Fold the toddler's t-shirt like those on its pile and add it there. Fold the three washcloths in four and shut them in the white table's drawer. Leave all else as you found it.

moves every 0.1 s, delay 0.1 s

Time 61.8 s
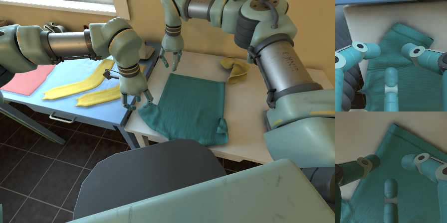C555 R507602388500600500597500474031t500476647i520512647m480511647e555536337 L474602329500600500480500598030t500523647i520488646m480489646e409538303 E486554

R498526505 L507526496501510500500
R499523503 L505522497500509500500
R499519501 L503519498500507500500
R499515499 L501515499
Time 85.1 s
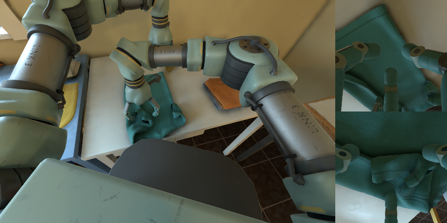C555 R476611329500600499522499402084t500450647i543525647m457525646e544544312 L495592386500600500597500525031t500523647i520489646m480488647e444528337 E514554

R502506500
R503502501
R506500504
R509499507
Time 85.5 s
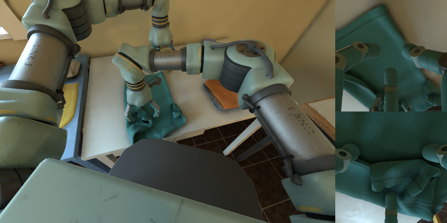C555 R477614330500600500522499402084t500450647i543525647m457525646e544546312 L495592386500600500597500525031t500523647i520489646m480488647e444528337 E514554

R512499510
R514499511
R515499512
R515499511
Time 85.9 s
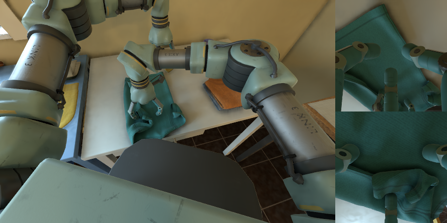C555 R480614333500600500522499402084t500450647i543525647m457525646e546546312 L495592386500600500597500525031t500523647i520489646m480488647e444528337 E514554

R514498511
R513498511
R512498511
R512498511
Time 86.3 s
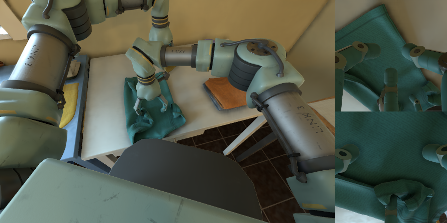C555 R485614337500600500522500402084t500450647i543525647m457525646e550545312 L495592386500600500597500525031t500523647i520489646m480488647e444528337 E514554

R512498510
R512497508t500504500i496498500m504498500
R512495506501502500500t500512500i490494500m510494500
R513491503501504500500t500503500i496498500m504497500
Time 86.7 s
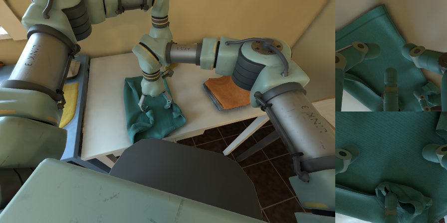C555 R489613341500600500522499402083t500450647i543525647m457525646e552545312 L495592386500600500597500525031t500523647i520489646m480488647e444528337 E514554

R513483500500507500500t500502500i498499500m502499500
R513475498500508501500t500507500i494496500m506497500
R513472497500510501500t500512500i489494500m510494500
R514473495500511500500t500512500m510494500
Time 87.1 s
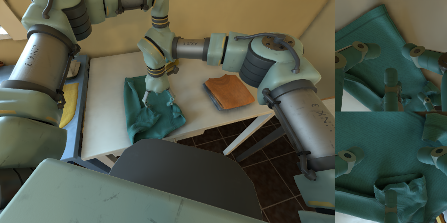C555 R493609342500600500515500401069t500457647i537521647m463521647e556542312 L494592386500600500597500525031t500523647i520489646m480488647e444528337 E514554

R516477492500513500500t500503499i495497499m505497499
R517481489500515500500t500503500i497498500m502499500e520496498
R520486486500517500500t500503499i496498499m503499499e523499498
R520488483500517500500t500507499i492496498m507496499
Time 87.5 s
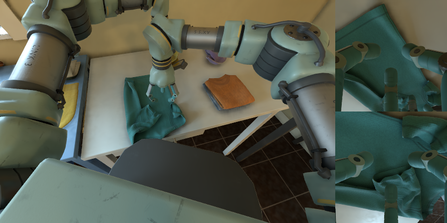C555 R498601341500600500500500400049t500467646i527516647m472516646e562537312 L494592386500600500597500525031t500523647i520489646m480488647e444528337 E514554

R520490483500516500500t500501500i498499500m501499500
R518490484500515500500i502501501m499500501
R515492487500512500500
R511494490499509500500
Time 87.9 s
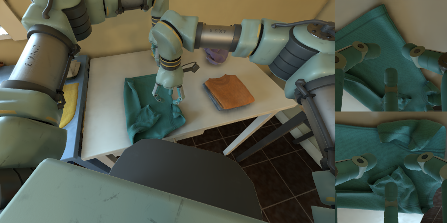C555 R504598335499600501481500402041t500471646i523514646m475514646e570537310 L494592386500600500597500525031t500523647i520489646m480488647e444528337 E514554

R506496494
hold
hold
hold
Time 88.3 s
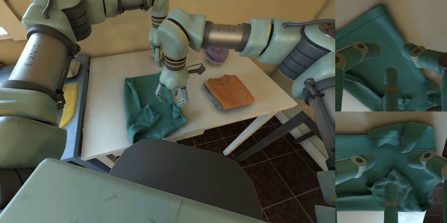C555 R507596333500600500473500404044t500470646i526515647m474515647e573536310 L494592387500600500597500525031t500523647i520489646m480488647e444528337 E514554

R501501498t500501500i498498499m502499499 L500502499
R502503496t500504499i493496498m506496498 L500506499
R503508494t500501500i498499499m501499499 L500513501
R504510493t500503500i495497499m505497499 L500519502
R505514492t500501501i502501501m499501501 L500525503
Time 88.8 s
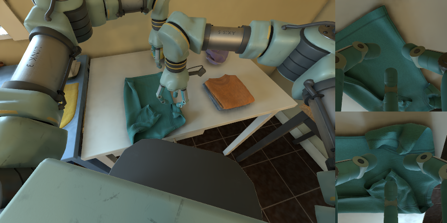C555 R507598332500600500473500404037t500472646i522513646m477513645e574537310 L494595387500600500597500525031t500523647i520489646m480488647e444530337 E514554

R506516491501500500500t500501500i498499500m502499500 L500528503
R506517490i502501501m499501501 L500528503
R506516491m499501501 L500527503
R504515493 L500523502
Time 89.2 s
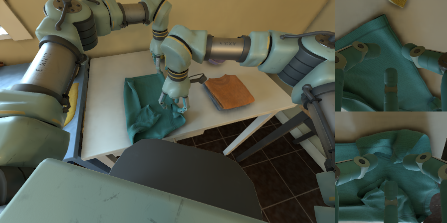C555 R509604330500600500473500404036t500473646i522513646m478513646e576541310 L494605389500600500597500525031t500523647i520489646m480488647e444535338 E514554

R503514496 L500519500
R501513498 L500515499
R501512498t500500501 L500512499
R501511498 L500510499
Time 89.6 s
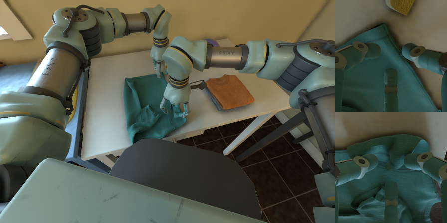C555 R510609329500600500473500404037t500473646i523513647m477513647e577545310 L494612389500600500597500525031t500523647i520489646m480488647e445540339 E514554

R501510499 L501508499
R501509499 L501507498
R500508499 L501506498
R500506499 L500505498
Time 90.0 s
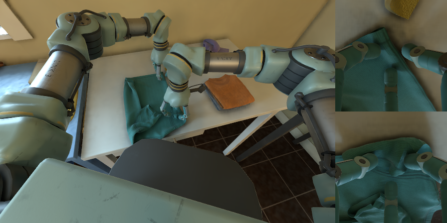C555 R510613328500600500473500404038t500473647i523513647m477513647e577547310 L494615389500600500597500525031t500523647i520489646m480488647e445543339 E514554

R500504499 L500503498
hold
hold
hold
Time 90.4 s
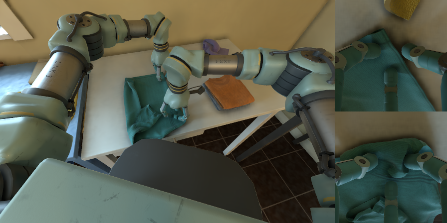C555 R510615329500600500473500404038t500473647i523513647m477513647e577549310 L494616389500600500597500525031t500523647i520489646m480488647e445543339 E514554

Rt500503500i498499500m503498500 L500501499t500499500m500501500
Rt500505498i496498498m505497498 Lt500496498i495502498m504503498
Rt500508497i491495496m509495496 Lt500498500i498501500m502501500
Rt500507498i491495497m508495497 L500500498t500497499i496502499m504502499
Rt500505499 Lt500495499i494503498m507504498
L500500498t500494498i493504497m507504497
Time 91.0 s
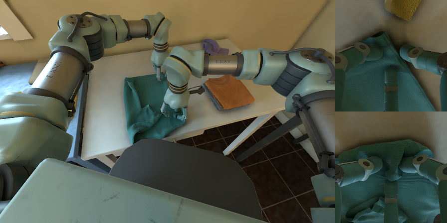C555 R510615329500600500473500404022t500481645i516509644m484509644e577549310 L494616390500600500597500525025t500521646i518490646m482490646e445544339 E514554

Ri499500500 Lm506503498
Ri501501501m499501501 Li498501499m503501499
Ri500500501m500500501 Li498501500m502501500
Rt500502500i498499500m502499500 Lt500498500i498501500m503502499
Rt500503500i497498499m503498499 L499498498i497501500
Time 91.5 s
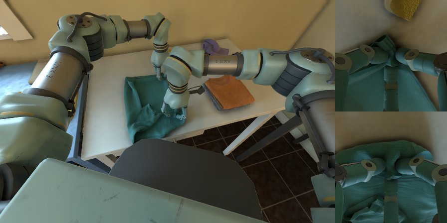C555 R510615329500600500473500404017t500483644i513508644m486508644e577549310 L494617389500600500597500525012t500515644i512494643m488493644e445544339 E514554

Ri497498499m504498499 Lt500498500i497501499m503502499
Rt500503500i497498499 Lt500498499i497501499m503502499
Ri497498499m503499499 L499499499m503502499
Rt500502499m502499499 Lt500498499
Rt500502499i498499499m502499499 L498499498
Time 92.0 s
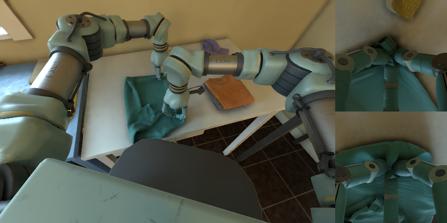C555 R510615329500600500473500404008t500487644i510506643m490506643e577549310 L493617389500600500597500525007t500513644i509495643m490494643e445544339 E514554

Ri498499500m502499500
Lt500499500
Rt500501500 Li498500500
hold
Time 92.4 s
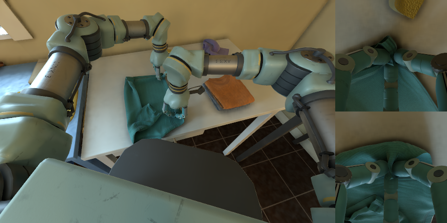C555 R510615329500600500473500404005t500489644i508505643m491505643e577549310 L493617389500600500597500525006t500512644i509496643m491495643e444544339 E514554

Rt500502500i498499499m502499499 Lt500498500
Lm503502499
Li498501499
Rt500502500i497498499m503499499 Lt500498499i497501499
Lm504502499
hold
Rt500502499m503498499 L500499498
Rt500503499i496498499 Lt500497499
Rm504498499
hold
Ri496497498
Rt500504499m505498498
R500496498 L500498499
R499493498i495497498 L499497498500500499500
R497489498t500504498 L499496498
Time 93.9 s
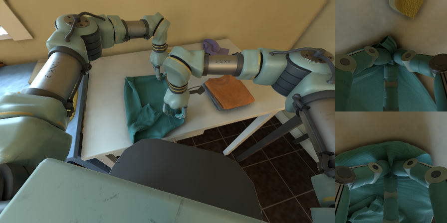C555 R510615329500600500473500404004t500490645i508505645m492504645e577549310 L493617389500600500597500525005t500511645i509496643m491495644e444544339 E514554

R496486498t500505498m505497497 L499495498501500497500
R495482498 L500494498501500497500i497501499m504503498
R495480497i494497497 L499494497501500496500
R494479497m506497497 L499494497501500496500
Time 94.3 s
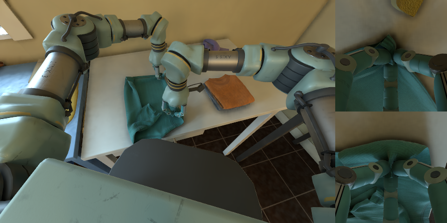C555 R508611328500600500473500404003t500490646i508505645m492504645e576546310 L492616389503600501597497525005t500511645i508496643m491494645e442543339 E514554

R494480497 L498493497501500496500
R492482497 L499493497502500496500t500497499i497501499
R491483497i494496497 L498493497502500496500
R489484496499500501500 L496493497501500495500
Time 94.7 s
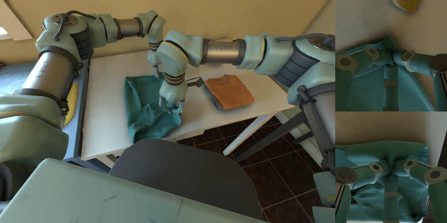C555 R506604328500600500473500404003t500490646i508505645m492504645e574541310 L492614388508600502597492525005t500511645i508496644m491495645e438543338 E514554

R487485495499500502500 L495493497501500495500i496501499m505503498
R485486495499500503500 L494493496501500494500
R485487495 L494494496501500495500
R486488496500500502500 L493494496501500495500t500496498m505503497
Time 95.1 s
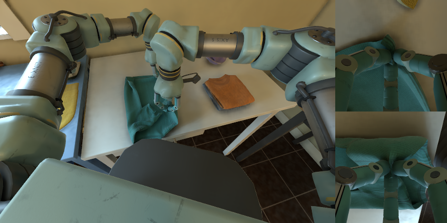C555 R502599327498600500473499404003t500490646i508505645m492504645e571539311 L491612388514599504596486524004t500511645i508496644m491495645e432543337 E514554

R487489496500500502500 L494495497501500496500
R490491497 L496496497501500497500t500496499
R494494497 L498497498501500498500
R497496498500500501500 L499497498
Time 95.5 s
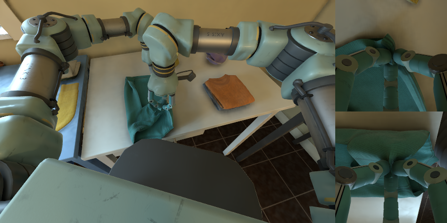C555 R497596326496600499473498404003t500490646i508505645m492504645e568538311 L489611387519598505595481524004t500511645i508496644m491495645e427543336 E514554

Lt500496498i495502498
Lm506504497
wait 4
L501498499
L502498499
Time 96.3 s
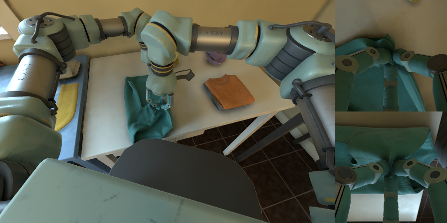C555 R496595325495600499473498404003t500490646i508505645m492504645e567537311 L488610387520598505595480524004t500511645i508496645m491495645e426543336 E514554

hold
hold
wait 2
R498499498 L499498498500500499500
R496500498 L498498498501500498500
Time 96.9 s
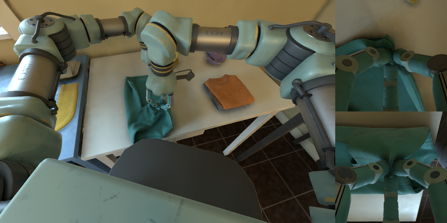C555 R496595325495600499473498404003t500490646i508505645m492504645e567537311 L489610387520598505595480524004t500511645i508496645m491495645e426543336 E514554

R491501497500500501500 L496497498501500497500
R488501496499500502500 L495497497501500496500
R484501495499500503500 L493496497501500495500
R482501494499500503500 L492496496501500495500
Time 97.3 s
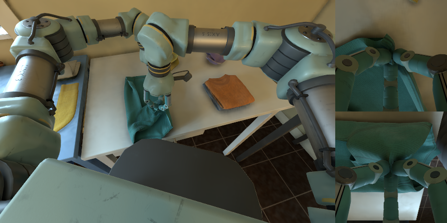C555 R493596325494600499473497404003t500490646i508505645m492504645e565538311 L487610387523597506594476524004t500511645i508496645m491495645e423544335 E514554

R481502494500500503500 L491496497502500495500
R481503494500500503500 L492496496502500494500
R481503495500500503500 L492497496502500494500
R481504495499500503500 L492498496501500494500
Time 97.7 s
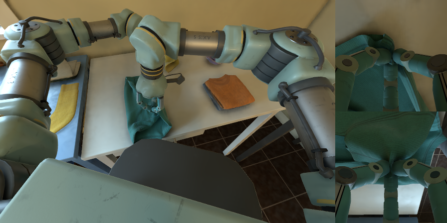C555 R487597323491600498474495404003t500490646i508505645m492504645e561540312 L485609386529595508593470523004t500511645i508496645m491495645e417545333 E514554

R482506495499501504500 L491499497501500494500
R483508495499500504500 L491499497501500494500
R484510495499500504500 L491500496502500494500
R484511495499500504500 L491501496502500494500
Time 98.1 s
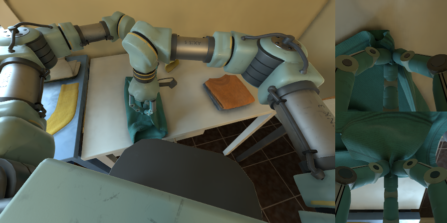C555 R480599322487599497473493404003t500490646i508505645m492504645e557544312 L482609386536593509590463523004t500511645i508496645m491495645e411548331 E514554

R484512495 L491502496502500494500
R485513495500500503500 L491502496502500494500
R486513496500500504500e491519500 L491503496502500494500
R488514496499500504500e494522499 L492504496501500494500
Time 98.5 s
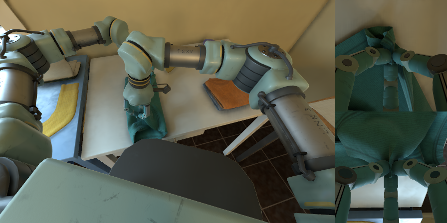C555 R474603321483598496474491404003t500490646i508505645m492504645e553548313 L479610385542590511587456522004t500511645i508496645m491495645e405550327 E514554

R490514497499500504500 L492505497501500494500
R491511497499500504500 L493504497501500494500
R493511497 L494505497502500495500
R495508497500500502500 L496503497
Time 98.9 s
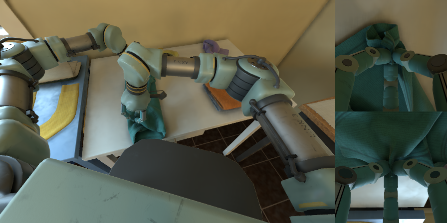C555 R469611319479598495474489404003t500490646i508505645m492504645e551558311 L475614383549586512584450521004t500511645i508496645m491495645e400556324 E514554

L499500498
hold
hold
hold
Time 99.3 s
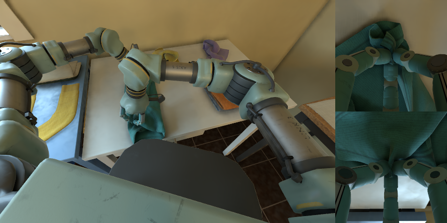C555 R468614319477597494474488404003t500490646i508505645m492504645e550560311 L474616383551585513582447521004t500511645i508496645m491495645e398557323 E514554

hold
R502499499
R503499500 L500499499
R505499500500500499500 L499499499
R506500500500500498500 L498499498
R507500500501500498500
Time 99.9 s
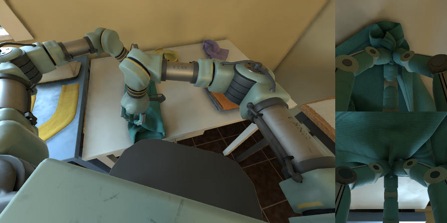C555 R468614319477597494474488404003t500490646i508505645m492504645e551560311 L474616383551585513582447521004t500511645i508496645m491495645e398557323 E514554

R508500500501500498500 L498499498
R509500501501500497500 L498499498
R509500501 L498499498
R508500500501500497500 L498499498
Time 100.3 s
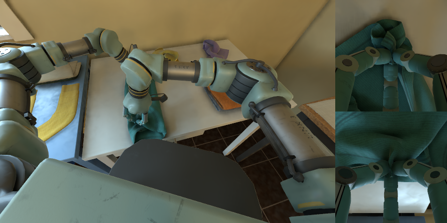C555 R471614320480598495474490404003t500490646i508505645m492504645e552559311 L473616383551585513582447521004t500511645i508496645m491495645e397558322 E514554

R508500500
R506500500501500498500 L499499499
R505500500
R503499499
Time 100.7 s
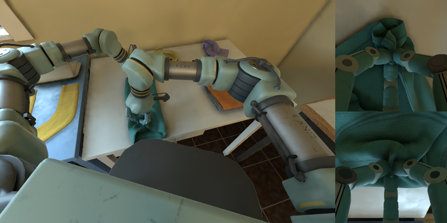C555 R473615320483598496474491404003t500490646i508505645m492504645e553558312 L472616383551585513582447521004t500511645i508496645m491495645e397558322 E514554

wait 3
Rt500504498i495497497m505497497 Li496501498m505503497
Rt500500499i500500499m500500499 L500498498t500501500i501499500m500500499
Rt500495500i505502501m495503501 Lt500506501i506496502m495498501
Rt500493501i507503502m494504502 Lt500507501i507495502m493497501
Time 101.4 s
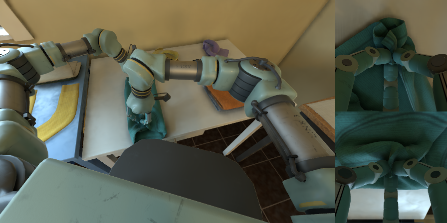C555 R474615320483599496474492404004t500490646i508505645m491505645e553558312 L472616383551585513582447521005t500511645i509496645m491494645e396558322 E514554

Rt500493501i507503502m494504502 Lt500506501i507495502m494497502
Rt500497501i504502501 Li504497501
hold
L500499499
Rt500493500i506504500m494503500 L499499499t500508500i507496500m493496500
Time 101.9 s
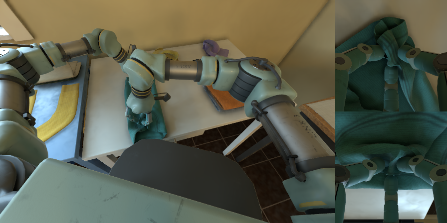C555 R474615320483599496474492404019t500483647i515508647m485509647e553558312 L472616383551585513582447521020t500518647i516491647m485491647e396558322 E514554

L498499498500500501500
L498498498499500502500
R501498499 L497497498499500503500
R501497499 L496496499499500504500
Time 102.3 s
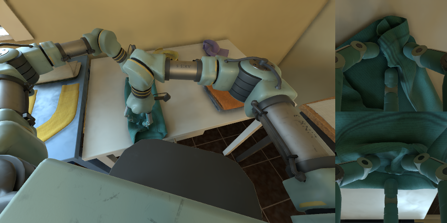C555 R474615320483599496474492404031t500476647i520512647m480511647e553558312 L471616383550586513583448521035t500526647i522487647m478488647e396557322 E514554

L495496499499500505500
R501496498500500499500 L494496498499500506500
R501494498500500498500 L493496498498500507500
R501492498501500497500 L491495498498500509500
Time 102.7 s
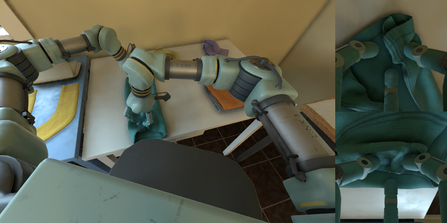C555 R474614320484599496474492404032t500476647i521512647m479512647e553558312 L469616383545589512586454522036t500526647i523487647m478487647e397556322 E514554

R501490499501500497500 L490494497497500510500
R501487499501500497500 L491489497498500510500
R502484499501500496500 L492482496498500510500
R502481498501500496500t500499500i501501500m499501500 L494476496498499510500t500499500i499501500
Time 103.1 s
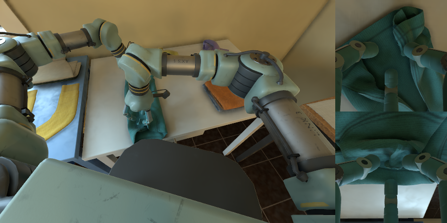C555 R474611320488599497473494404032t500476647i521512647m479512647e551554312 L465614382535593509590464523036t500526647i523487647m478487647e399552323 E514554

R503480497501499496500 L494473495497497510500
R506480498501498497500t500499500 L493474493496494509500
R509482499501496497500t500499500 L491477492496490509500
R513483500501496497500 L490479489496486508500
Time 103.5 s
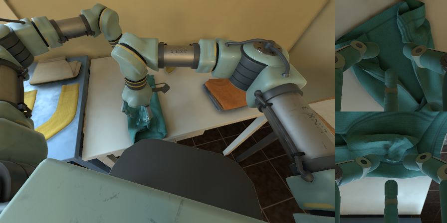C555 R476605320492600498475496403034t500475647i522513647m478512647e550548312 L462606380524597507593475528035t500525647i522488647m478487647e401545325 E514554

R517484501501495497500 L489481487496484508500
R520484501501495497500 L487482485496484507500
R523484502501494497500 L486483484496484507500
R525484502501495498500 L486483484496484507500
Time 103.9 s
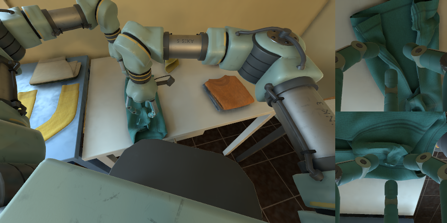C555 R481600321496600499480498402035t500474647i522513647m478513647e553542311 L458600376514599505588485545035t500525647i522488647m478487647e400539324 E514554

R526484503501495498500 L486484483496484508500
R525485503501495498500 L487484484496485507500
R523486502501495498500 L488485485497486506500
R518489501501496498500 L489487488497488505500
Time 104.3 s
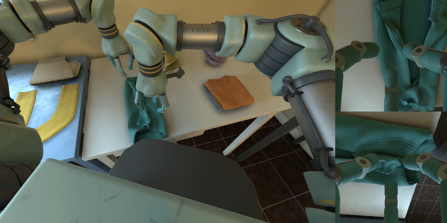C555 R490595322498600500486500401035t500474647i522513647m478513647e559537310 L452595371505600503579494562035t500525647i522488647m478487647e398535322 E514554

R514491500501497498500 L492490490498491504500
R509494500 L495493493498494503500
R505496500500499499500
hold
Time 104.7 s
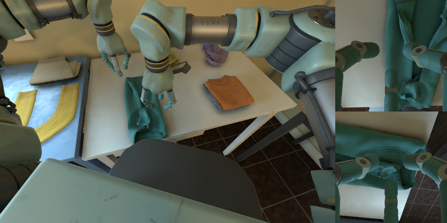C555 R494592323500600501490501401035t500474647i522513647m478513647e563533310 L449592368501600500572499570035t500525647i522488647m478487647e397532320 E514554

hold
hold
R505499502500499500500t500501500i499499500m502499500 L506498500t500499500i498501500m502501500
R511499506t500504499i495497498m506497498 L512499501t500496499i494503498m506503498
